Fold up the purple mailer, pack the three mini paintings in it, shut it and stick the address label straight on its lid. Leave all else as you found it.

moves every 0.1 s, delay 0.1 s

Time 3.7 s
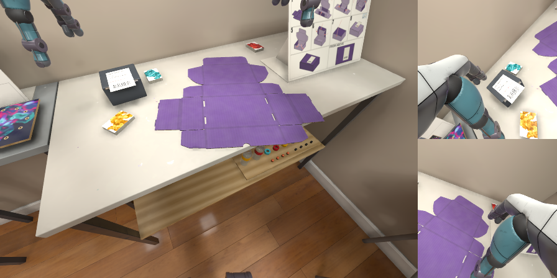C553 R545525357500600501492499600119t521486652i530630654m506630655e644519292 L419538342500600500508500400119t522514652i530370654m506370654e338537256 E495553

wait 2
R500501500 L500501500
Re501498499 Le500498498
hold
Re502495497 Le499494496
Re502495497 Le499493495
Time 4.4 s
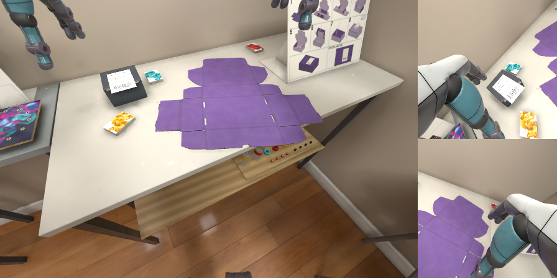C553 R544526357500600501492499600119t521486652i530630654m506630655e644520292 L419539343500600500508500400119t522514652i530370654m506370654e338538256 E495553

Re502493496 Le499493495
R500501500e503493496 L500501500e499492494
Re503492496 Le498491493
Re503490495 Le498489492
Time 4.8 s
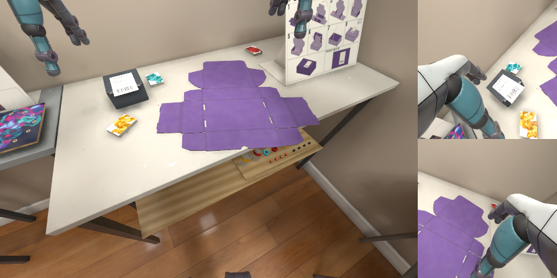C553 R544531358500600501492499600119t521486652i530630654m506630655e645522292 L419544344500600499508500400119t522514652i530370654m506370654e338539255 E495553

Re503491495 L500501500e498489492
Re503489495 Le498487491
Re503489494 Le498487491
R500501500e503488494 Le498486491
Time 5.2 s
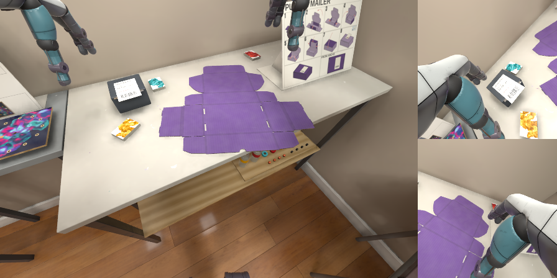C553 R544537360500600501492499600119t521486652i530630654m506630655e646523292 L419550345500600500508500400119t522514652i530370654m506370654e337540253 E495553

Re503488494 Le498486492
Re503489495 L500501500e499488493
Re503489495 Le499487493
Re503489495 Le499487493
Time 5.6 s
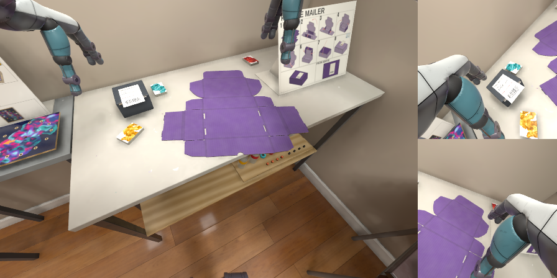C553 R544546362500600501492499600119t521486652i530630654m506630655e647527292 L419559347500600499508499400119t522514652i530370654m506370654e336544252 E495553

R500501499e502489495 Le499487493
Re502488495 Le500486493
Re502486494 Le500484493
Re502484494 L500501500e500483493
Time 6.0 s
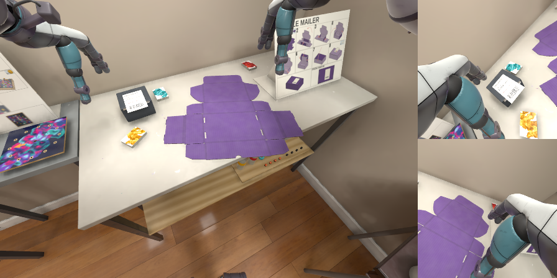C553 R544553363500600501492499600119t521486652i530630654m506630655e648530291 L419566349500600500508500400119t522514652i530370654m506370654e336545251 E495553

Re502485494 Le500484493
Re502485494 Le500483493
Re502484494 Le500483493
Re501485494 Le500484494
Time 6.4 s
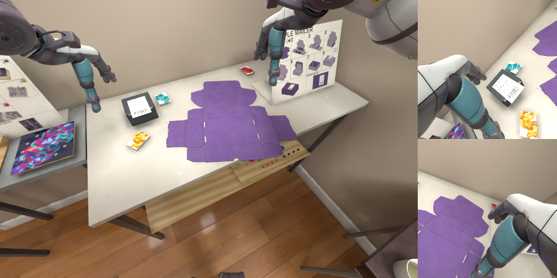C553 R544565367500600501492499600119t521486652i530630654m506630655e648534292 L418578352500600499508499400119t522514652i530370654m506370654e335549251 E495553

Re501486494 Le501485494
Re501484494 Le501483494
Re501484494 Le501483494
Re500485494 Le502484494
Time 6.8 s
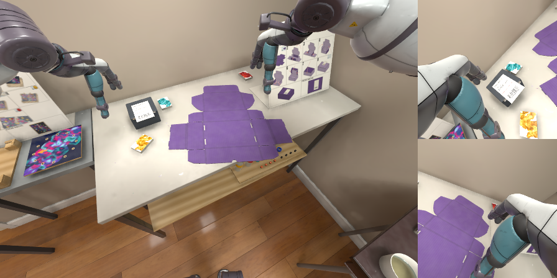C553 R543574370500600501492499600119t521486652i530630654m506630655e648537293 L418587356500600500508500400119t522514652i530370654m506370654e335552252 E495553

Re500482493 Le502482494
R500499499e499481493 Le502481494
Re499483493 Le503483494
Re498482493 L500499500e503482494
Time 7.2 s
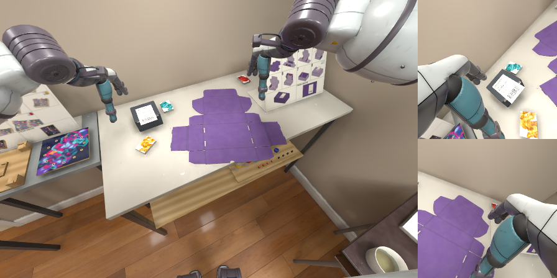C553 R543584375501600501492499600119t521486652i530630654m506630655e648540296 L418598361500600499508499400119t522514652i530370654m506370654e336554255 E495553

Re498484493 Le503484495
R500500500e498488495 Le503488496
Re499491496 L500500500e502491497
R500498500e499492496 L500497500e502493497
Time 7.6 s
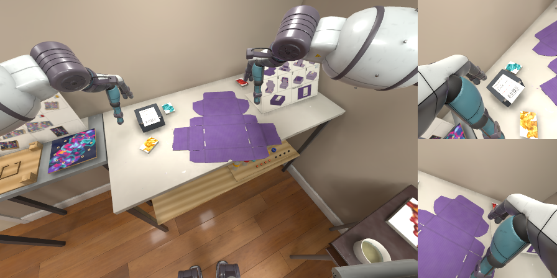C553 R542594382501600501492499600119t521486652i530630654m506630655e646542300 L417607367500600499508499400119t522514652i530370654m506370654e336557260 E495553

Re499494496 Le501494498
R500497500 L500497500
hold
hold
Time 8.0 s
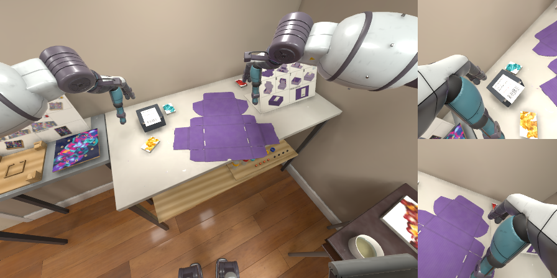C553 R542597385500600501492499600119t521486652i530630654m506630655e646543302 L417610370500600499508499400119t522514652i530370654m506370654e337558262 E495553

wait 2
L500499500
hold
E497500
E481497
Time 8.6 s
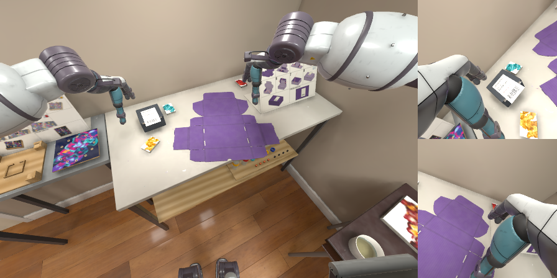C553 R542596385500600501492499600119t521486652i530630654m506630655e646543301 L417609370500600500508500400119t522514652i530370654m506370654e337558261 E495553

E452493
E417488
E386485
E367482
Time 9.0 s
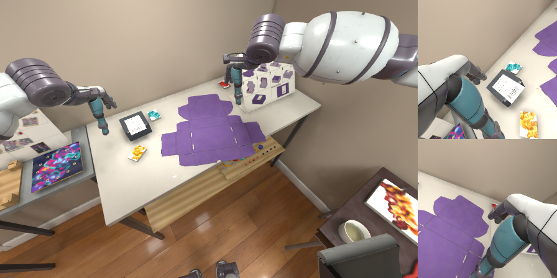C552 R517597389500600501476499597119t521486652i530630654m506630655e633544324 L396610355500600500524500403119t522514652i530370654m506370654e334558235 E486552

E362481
E372482
E396486
E432491
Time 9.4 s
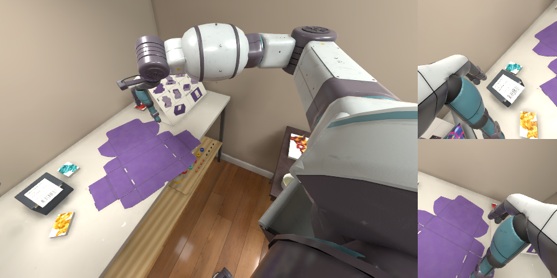C548 R439598378500600501433499574119t521486652i530630654m506630655e572545375 L349611290500600500567500426119t522514652i530370654m506370654e352560155 E457548

hold
hold
hold
hold
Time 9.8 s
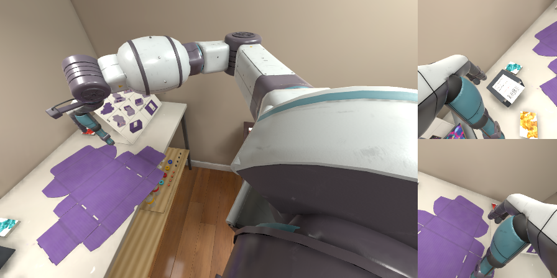C546 R398599353499600501414499551119t521486652i530630654m506630655e526546390 L338612243500600500586500449119t522514652i530370654m506370654e380560114 E440546

hold
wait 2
E511501
E536504
E569509
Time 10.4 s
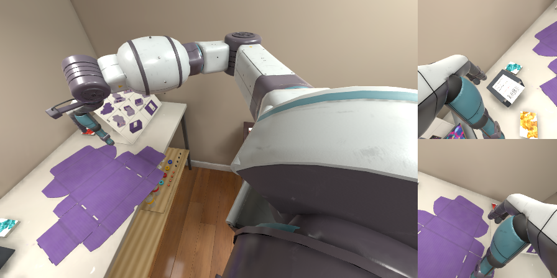C546 R400599355499600501415499552119t521486652i530630654m506630655e528546390 L338612245500600500585500448119t522514652i530370654m506370654e379560116 E441546

E602513
E627516
E639517
E635516
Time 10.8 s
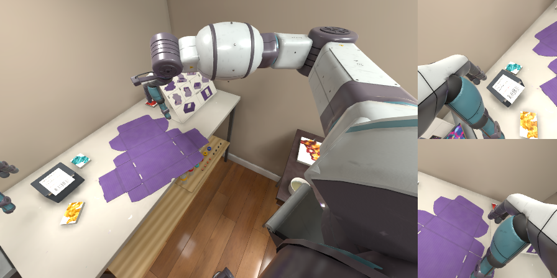C549 R461598385500600501444499583119t521486652i530630654m506630655e592545364 L359611311500600500556500417119t522514652i530370654m506370654e343559177 E466549

E617514
E587511
hold
hold
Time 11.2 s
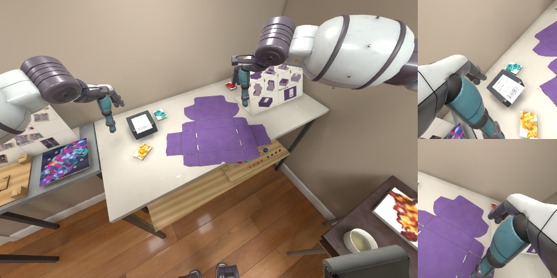C552 R537596386500600501489499599119t521486652i530630654m506630655e643543306 L412610367500600500511500401119t522514652i530370654m506370654e336558256 E493552

hold
hold
hold
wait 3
B499497502
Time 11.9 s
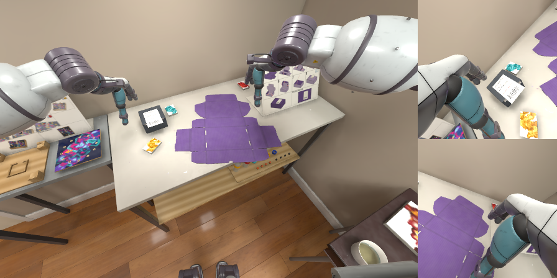C553 R544596384500600501494499600119t521486652i530630654m506630655e647543299 L419609371500600500506500400119t522514652i530370654m506370654e337558264 E496553

B496492506
B494486510
B492481513
B490476516
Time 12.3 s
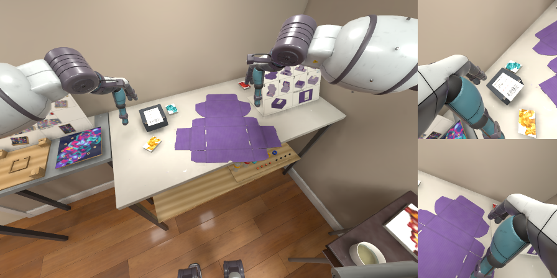C553 R545596384501600501494499600119t521486652i530630654m506630655e647543298 L419610371500600499506499400119t522514652i530370654m506370654e337558265 E496553

B489472519
B488469522
B487467524
B485464526
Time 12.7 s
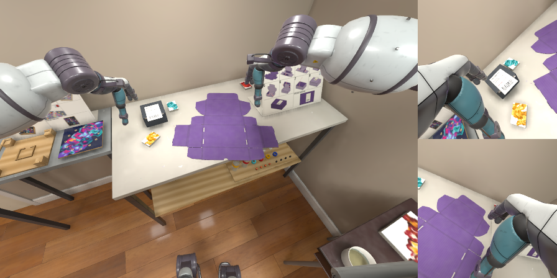C553 R545596384500600501494499600119t521486652i530630654m506630655e647543299 L419609371500600500506500400119t522514652i530370654m506370654e337558264 E496553

B485463526
B485462526
B485462526
B485463526
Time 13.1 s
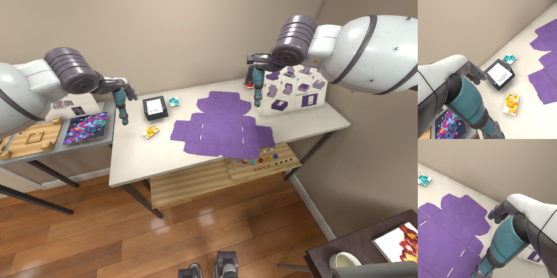C553 R544596384500600501494499600119t521486652i530630654m506630655e645543299 L419609371500600500506500400119t522514652i530370654m506370654e336558266 E496553

B486465525
B487468523
B488471521
B489474518
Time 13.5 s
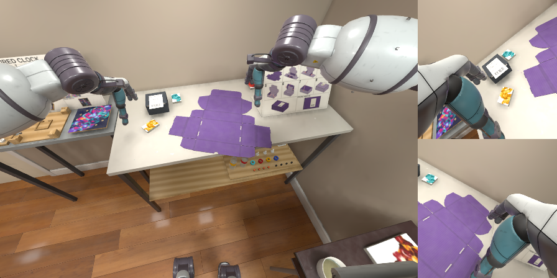C553 R544596384500600501494499600119t521486652i530630654m506630655e646543299 L419609371500600500506500400119t522514652i530370654m506370654e336558266 E496553

B491478515
B493483512
B495489509
B497494505
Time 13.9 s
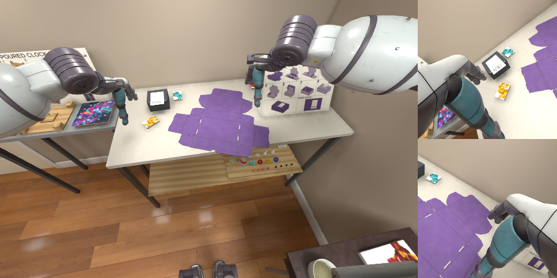C553 R544596384500600501494499600119t521486652i530630654m506630655e646543299 L419609371500600500506500400119t522514652i530370654m506370654e336558265 E496553

hold
hold
hold
hold
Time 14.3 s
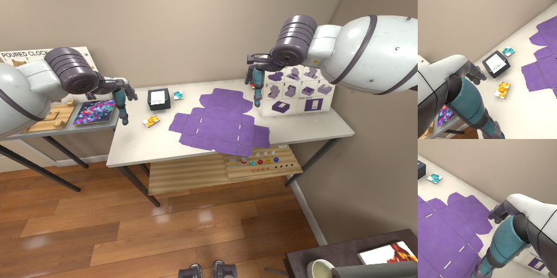C553 R545596384500600501494499600119t521486652i530630654m506630655e647543299 L419609371500600500506500400119t522514652i530370654m506370654e338558264 E496553

hold
hold
Lt518489503i501493497m500497500
Lt556457498i503479490m500483497
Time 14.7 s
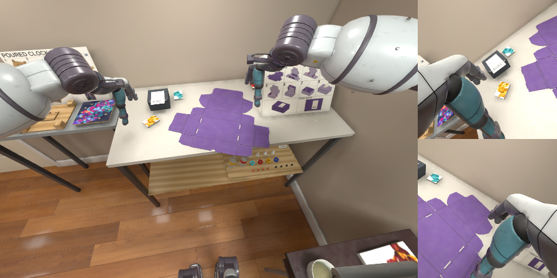C553 R544596384500600501494499600119t521486652i530630654m506630655e647543299 L419609371500600500506500400119t522514652i530370654m506370654e337558264 E496553

Lt574420477i506462476m500467491
Lt554394452i506461472m500455481
Lt506398442m501459476
Lt478432459m501479485
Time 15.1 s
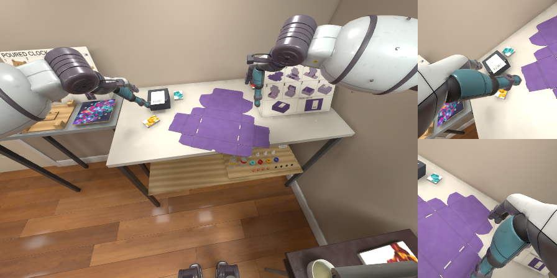C553 R544596384500600501494499600119t521486652i530630654m506630655e647543299 L419609371500600500507500400083t598442634i535339637m506338646e337558264 E496553

Lt477469483m500491492
Lt488493499i502499499m500506505
Lt493507511i503510508m500557525
Lt485516519i504521515m501618503
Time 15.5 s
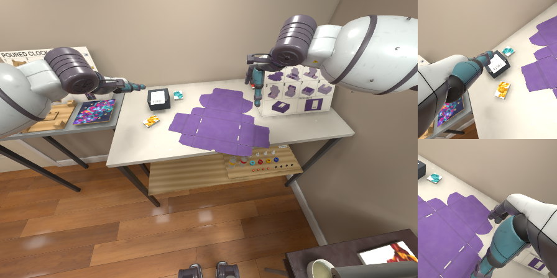C553 R544596384500600501494499600119t521486652i530630654m506630655e647543299 L419609371500600500507500400033t579376595i536330629m506316631e337558264 E496553

Lt474522519i503523515m501623454
Lt470518513i501515508m501578430
Lt474506503i501508504
Lt483504498i501504501
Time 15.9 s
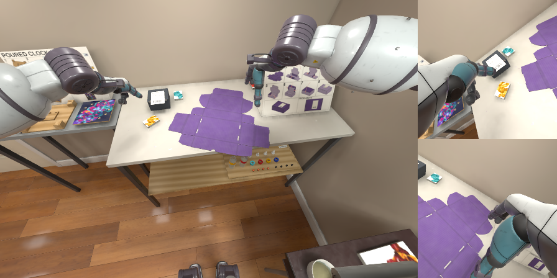C553 R544596384500600501494499600119t521486652i530630654m506630655e647543299 L419609371500600500506500400000t560398620i539359649m507450595e337558264 E496553

Lt484505498i501504500m500500492
Lt492505495i501501500m500499494
Rt518510503i501507497m500503500 Lt498509497i500500499
Rt556543498i503521490m500517497 Lt499505499i500499499
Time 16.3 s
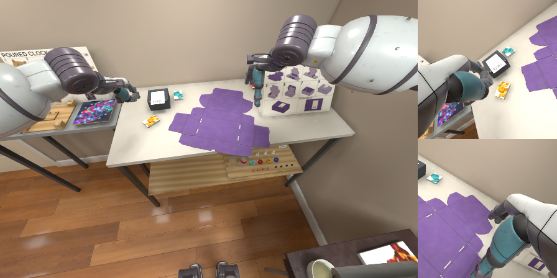C553 R544596384500600501494499600119t522486652i530630654m506630655e647543299 L419609371500600500506500400000t546400618i540364650m508450581e337558264 E496553

Rt574580477i506538476m500533491
Rt554606452i506539472m501545481
Rt506602442m501541476
Rt479568459m501521485
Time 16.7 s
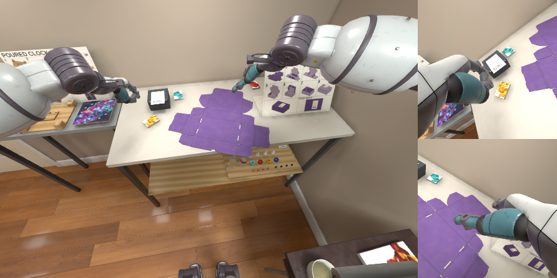C553 R544596384500600501494499600071t602576623i535665633m506671642e647543299 L419609371500600500506500400000t545404617i540363650m508450580e337558264 E496553

Rt478532481i501507493m500508492
Rt487508498i502501499m500494505
Rt493493511i503490509m500450524
Rt486483519i503475519m500386507
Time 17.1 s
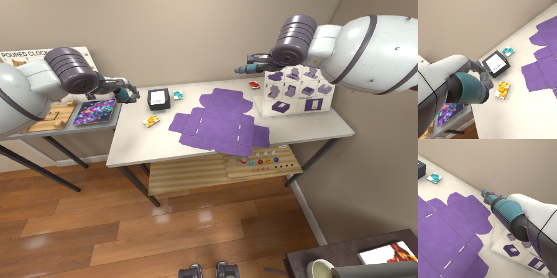C553 R544596384500600501494499600032t577624595i537671627m507681634e647543299 L419609371500600500506500400000t545404617i540363650m508450580e337558264 E496553

Rt476476520i502469520m501375451
Rt473482513i502479512m501417426
Rt480488507i500486506m501475442
Rt490496501i500494502
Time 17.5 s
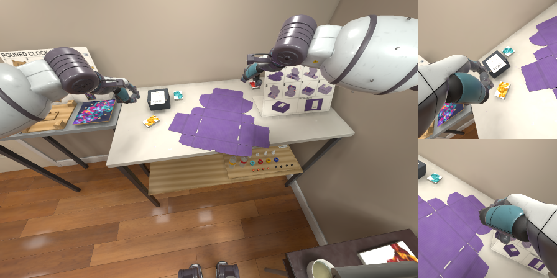C553 R544596384500600501494499600000t550601617i540641648m507549591e647543299 L419609371500600500506500400000t545404617i540363650m508450580e337558264 E496553

Rt497497501m500501495
Rt500497500
R499501499
R497502498499501502500t500498499
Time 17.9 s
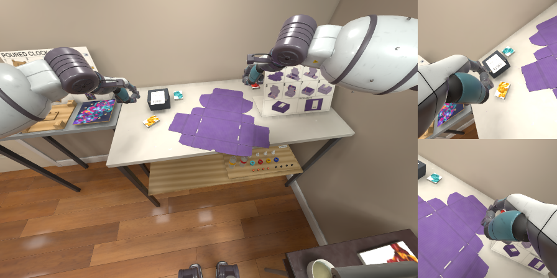C553 R544596384500600501494499600000t545597618i540636649m507550581e647543299 L419609371500600500506500400000t545404617i540363650m508450580e337558264 E496553

R494504495497502505500
R490506492495502508500
R486508489494503511500
R483509487492505514500e503504496
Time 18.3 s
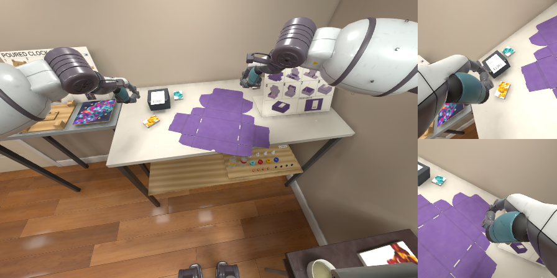C553 R541598381492600496496504600000t545596617i540636649m507550581e647544299 L419609371500600500506500400000t545404617i540363650m508450580e337558264 E496553

R480509484490506517500e503503496
R477508482488507519500e504505495
R475508479485509521500e504509495
R473504479483511524500e504509493
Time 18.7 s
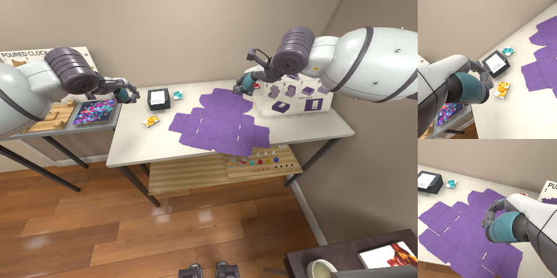C553 R530602373466593483503519598000t544596617i540636649m507550581e648546297 L419609371500600500506500400000t545404617i540363650m508450580e337558264 E496553

R471502478481513526500e504510492
R471497479479515527500e505510492
R472493480475517528500e505511492
R474490482472520529500e505512491
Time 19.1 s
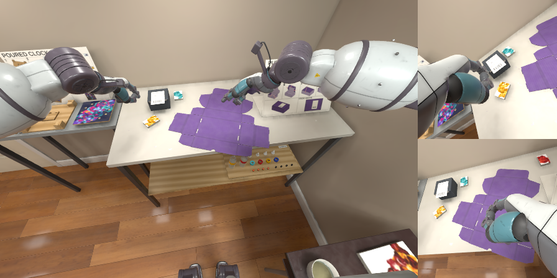C553 R516601363431566470509548587000t544596617i540636649m507550581e649550295 L419610371500600500506500400000t545404617i540363650m508450580e337558264 E496553

R476484487470522530500e506511489
R479483491466523531500e505512490
R483481496463525531500
R488481502460526530500
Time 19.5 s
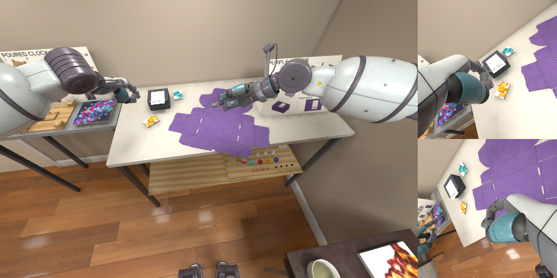C553 R505592359404516479502584554000t544596617i540636649m507550581e652555291 L419609371500600500506500400000t545404617i540363650m508450580e337558264 E496553

R494483507457527530500
R499486512455527529500
R505492516453526529500
R511498519452526529500
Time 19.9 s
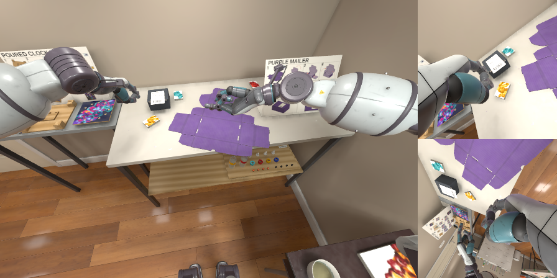C553 R503583364407473523472596498000t544596617i540636649m507550581e653561286 L419609371500600500506500400000t545404617i540363650m508450580e337558264 E496553

R516506520452526528500
R520512520452526527500
R523519519452525527500
R524525516452525526500
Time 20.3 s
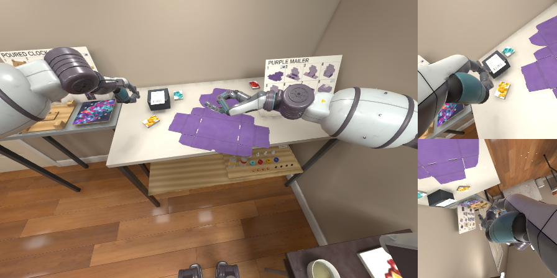C553 R512586375438476575429557459000t544596617i540636649m507550581e655565282 L419609371500600500506500400000t545404617i540363650m508450580e337558264 E496553

R525531512453525526500
R525535507455524525500
R525539502457524524500
R525539498459524523500e504506488
